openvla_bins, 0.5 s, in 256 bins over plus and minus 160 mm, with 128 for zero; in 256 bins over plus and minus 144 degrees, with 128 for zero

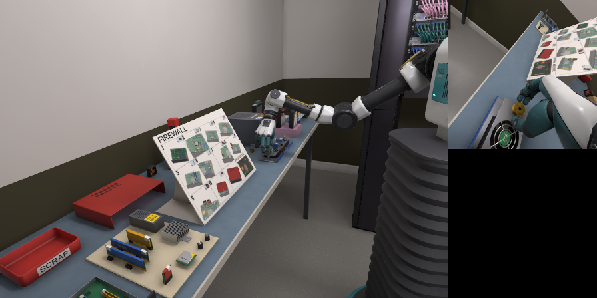R 203 4 1202, 6 94 35, -49 33 -81, 31, tips 16 24 124, 23 70 125, 6 71 125, -10 41 57, -22 41 52. Base. Camera 479, -6 -94 -34

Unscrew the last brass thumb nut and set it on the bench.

129 128 127 131 176 145 89 128 128 128 128 127 128 128 129 128 128 129 132 129 126 132 128 128 128
